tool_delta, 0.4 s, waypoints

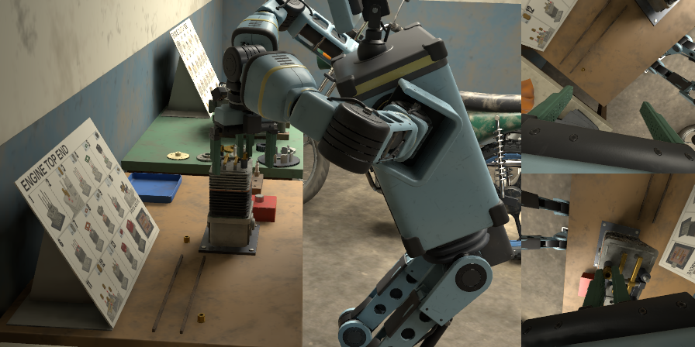R -24 512 1677, 0 100 0, -92 0 -38, 13. L -22 444 1364, 0 100 0, 88 0 47, 110. Base. Camera 760, 1 32 95, 100 -3 0

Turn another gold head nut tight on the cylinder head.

R499500500500500494512 L500500500
